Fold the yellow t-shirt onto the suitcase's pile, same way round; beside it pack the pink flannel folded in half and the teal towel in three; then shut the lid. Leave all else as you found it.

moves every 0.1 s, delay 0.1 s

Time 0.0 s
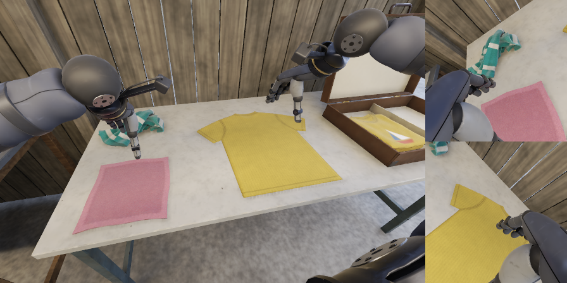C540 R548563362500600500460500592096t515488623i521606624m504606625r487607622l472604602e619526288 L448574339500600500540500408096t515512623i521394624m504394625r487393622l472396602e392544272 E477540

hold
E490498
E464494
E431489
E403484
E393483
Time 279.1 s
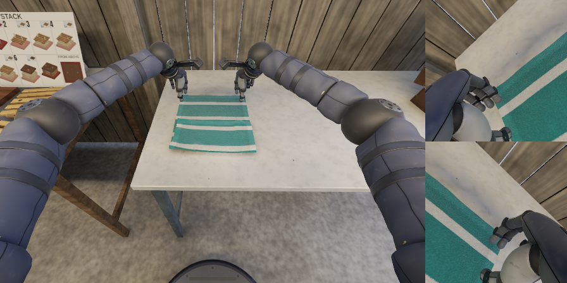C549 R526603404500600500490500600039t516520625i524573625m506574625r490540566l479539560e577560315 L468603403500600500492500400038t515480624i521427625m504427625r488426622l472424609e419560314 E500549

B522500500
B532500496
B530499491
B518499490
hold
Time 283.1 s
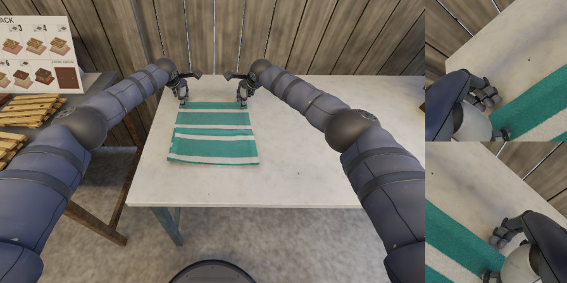C549 R530617410496600499494501600033t515522625i524570625m506570625r490540566l479539560e571567316 L467618411503600499496499400032t515478624i521430625m504430625r488430622l472428609e429566315 E500549

R501503498t500506500i500495500m500495500 L500502498t500496500i500505500m500505500r500505500l500505500
R501503498i500495500m500495500 L500502499i500505500r500505500l500505500
R501503498t500506500i500495500m500495500 L500501499t500497500i500505500m500505500r500505500l500505500
R501503498t500506500i500495500m500495500 L499502498t500497500i500505500m500505500r500505500l500505500
R501503498t500506500i500495500m500495500 L499502498t500497500i500505500m500505500r500505500l500505500
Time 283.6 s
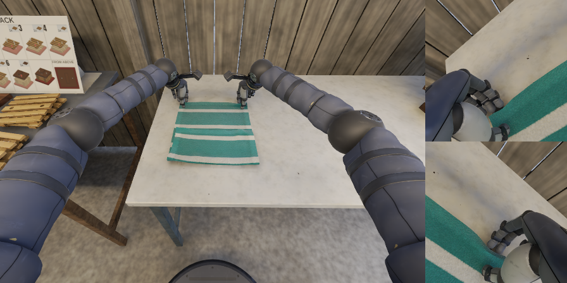C549 R530617408496600499494501600020t515527625i524562625m506562625r490540566l479539560e573567315 L467618410503600499496499400020t515473624i521437625m504438625r488437622l472436609e427566315 E500549

Rt500507499i500495500m500495500 L500501498t500497500i500505500m500505500r500505500l500505500
R501503499t500507499i500495500m500495500 L500502499t500497501i500505500m500505500r500505500l500505500
R501503498t500507500i500495500m500495500 L500502499t500497501i500505500m500505500r500505500l501505500
R501503498t500505500i500494500m500495500 L500501498t500496500i500506500m500505500r500505500l501505500
R501503498t500505500i500494500m500495500 L500502498t500495500i500506500m500505500r500505500l500505500
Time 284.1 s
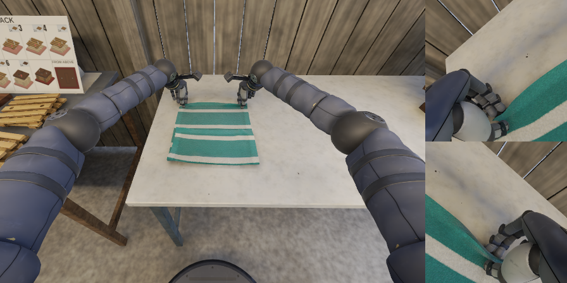C549 R530617407496600499494501600006t515534625i524555626m506555626r490540566l479539560e575567315 L467618409504600499496499400008t515468624i521444626m504445625r488445622l473443609e426567315 E500549

R501504498t500507500i500493500m500494500 L500502499t500494500i500507500m500505500r500505500l500505500
R501504498i500493499m500494500 L500502498i500507499m500505500r500505500l500505500
R501504498t500508499i499493498m500493499 L499502498t500494500i500507498m500506500r500505500l500505500
R500504498t500513496i498492497m499493496 Lt500493500m500505500r500504500
Rt502529488i494484494m498485491r500500497l500500498 Lt500492499
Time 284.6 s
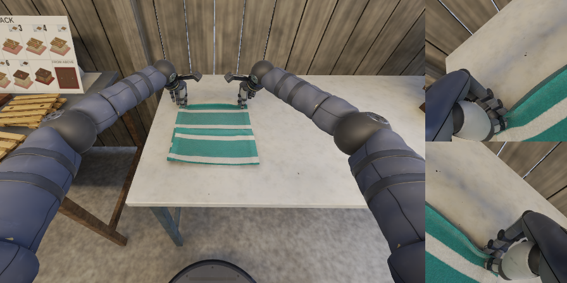C549 R530617407496600499494501600002t516536626i526553626m507553628r490540566l479539560e576568314 L467617408504600499496499400000t515464626i521450625m504450627r488452622l472450609e424567314 E500549

Rt505542477i492478489m497479486 Lt501488496i499506498m501505497
Rt506546474i492475488m497477485r500500497l501500497 Lt503472488i498514494m501510495
Ri493474487r500500497l501501497 Lt505459478i497522489m502514492
Rr500500497 Lt506457475i497524487m501515491
R501503500r500500497l500500498 L500501501t506462477i497522488m502512493
